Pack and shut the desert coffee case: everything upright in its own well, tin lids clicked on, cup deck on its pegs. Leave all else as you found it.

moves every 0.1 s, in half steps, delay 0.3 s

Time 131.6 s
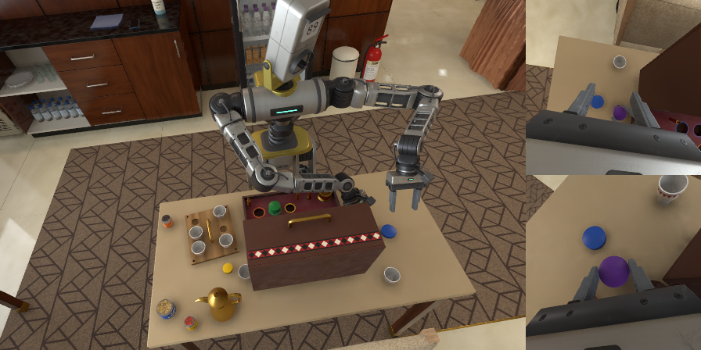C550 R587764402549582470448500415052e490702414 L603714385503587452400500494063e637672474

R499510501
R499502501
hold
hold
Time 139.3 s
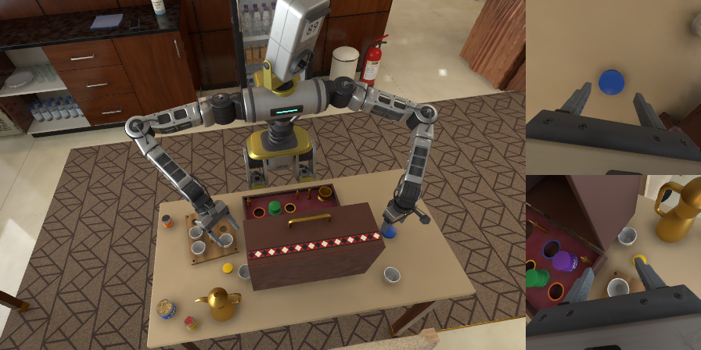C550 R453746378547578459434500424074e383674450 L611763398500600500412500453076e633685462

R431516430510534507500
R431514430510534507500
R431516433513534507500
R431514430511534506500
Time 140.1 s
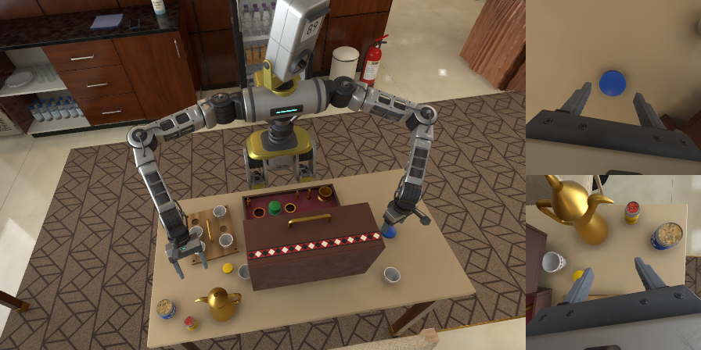C550 R423753349516588456406501466074e391674432 L611764398500600500412500452076e633685462

R441514443511528503500
R453512451508524503500
R464510462506518503500
R475506477503512500500
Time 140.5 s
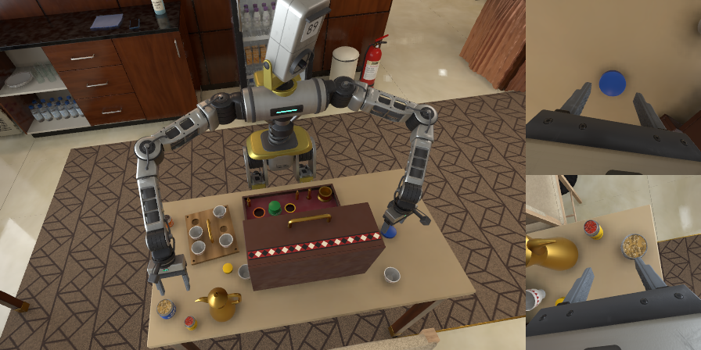C550 R409756335505592462401501489074e401678420 L611764398500600500412500452076e633685462

R485504487501508501500
hold
R499502499
R499500499500500500500
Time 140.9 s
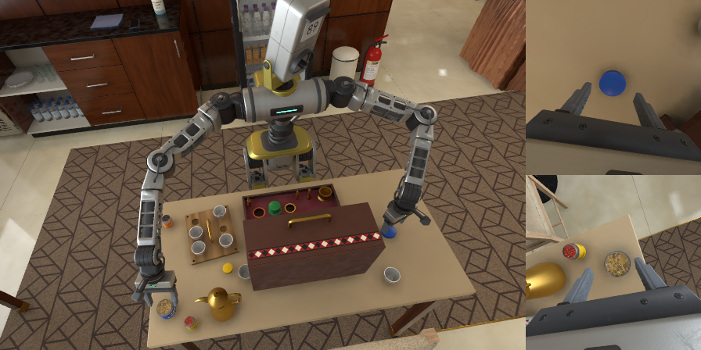C550 R402758328500594466400501501074e408681414 L611764398500600500412500452076e633685462

hold
hold
hold
R500514500 L500514503
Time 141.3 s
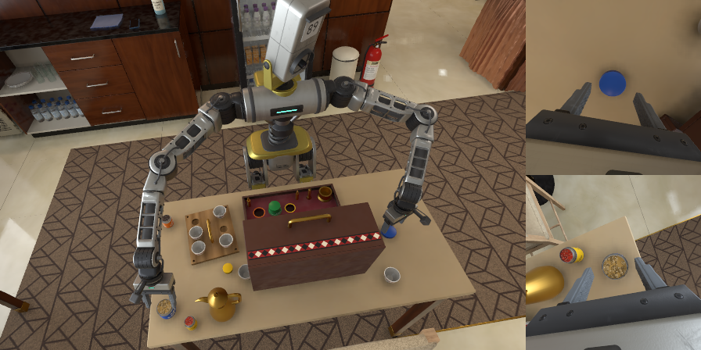C550 R401758327499594466400500502074e409681413 L611764398500600500412500452076e633685462

R501528501 L500530506
R501542501 L500544503
R500546500 L500548500
R500538500 L501540501
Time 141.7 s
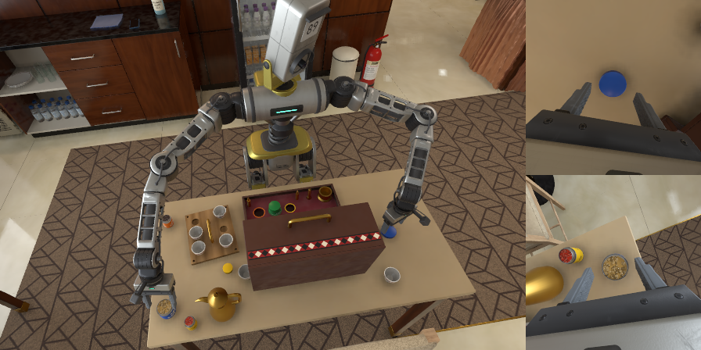C550 R401760327499594466400500503074e409682413 L611766398500600500412500452076e633685462

R500524500 L500526500
R500512500 L500512500
L500504500
L500502500
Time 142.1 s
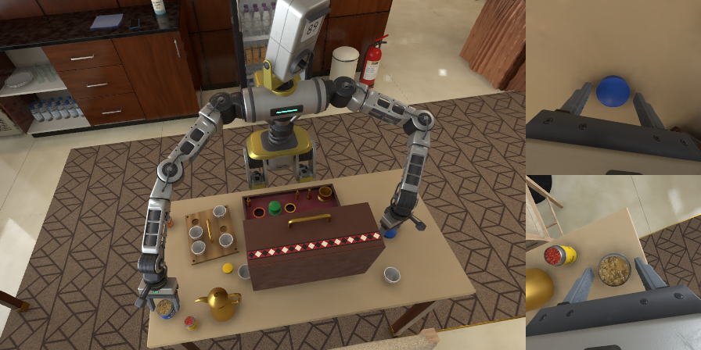C550 R401769327499594466400500502074e414689411 L611775399500600500412500452076e631689460

hold
hold
hold
R499500499500500500460
R499500499500500500460
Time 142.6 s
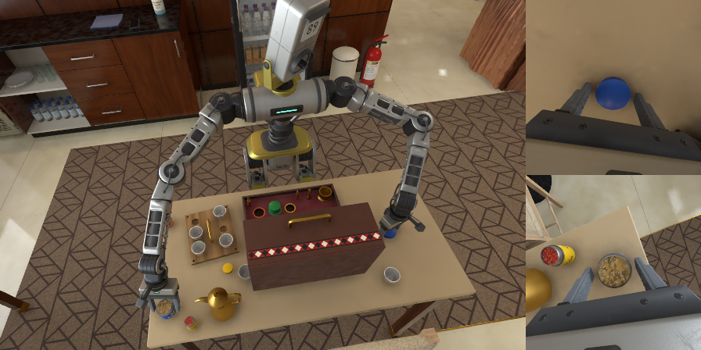C550 R402769327499594466400500502074e414689411 L611776398500600500412500452076e631689460

R500500500500500500460
R501500501500500500490
R501494501500500500490
R501482501500500500490
R510468510
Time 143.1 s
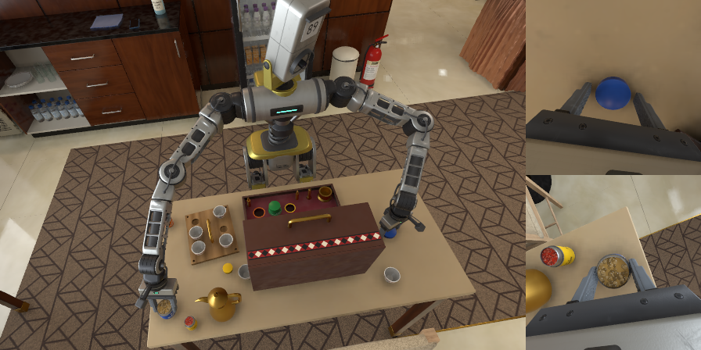C550 R401769327499594466400500502055e414689411 L611776398500600500412500452076e631689460

R528460529500498500500e447444528
R543458545500496500500e443438535
R558462561501494499500
R570466571501494499500
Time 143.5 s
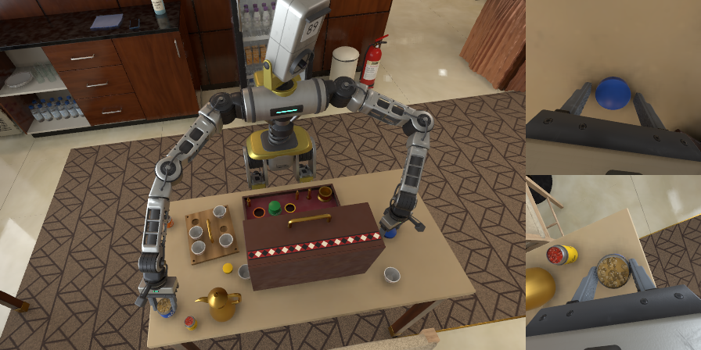C550 R403765329499594466400499502055e407682415 L611776398500600500412500452076e631689460

R574470575501494499500
R576472574501492499500
R575474573501492499500
R575476573500494500500
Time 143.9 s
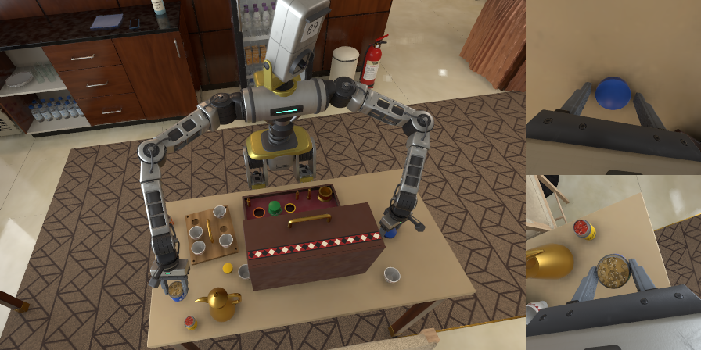C550 R416757342500594465400500498055e396672424 L611776398500600500412500452076e631690460

R573476574500494500500
R575474573500492500500e490490518
R576474571e497488506
R579478571503496500500
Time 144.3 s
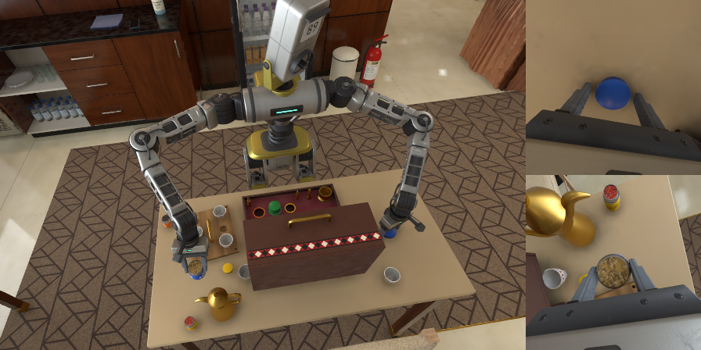C550 R432751358502594465400500494055e391670431 L611776398500600500412500452076e631690460

R582480569503496500500
R583482564
R586482559500498500500
R589484556e542488446
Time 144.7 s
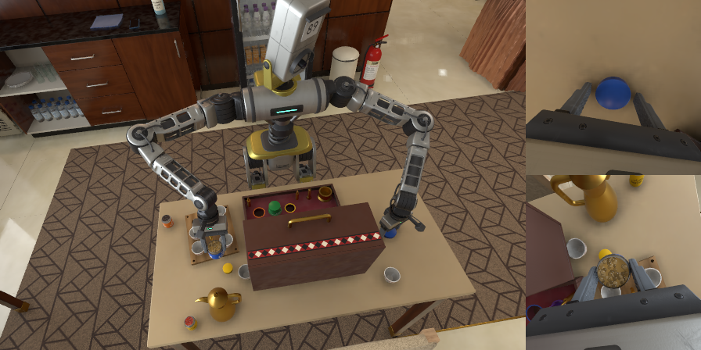C550 R448746374503594466401500490055e392668431 L611776398500600500412500452076e631689460

R592486553501502499500
R594488546500506500500
R598494542500508500500
R601496537501508499500e607502426
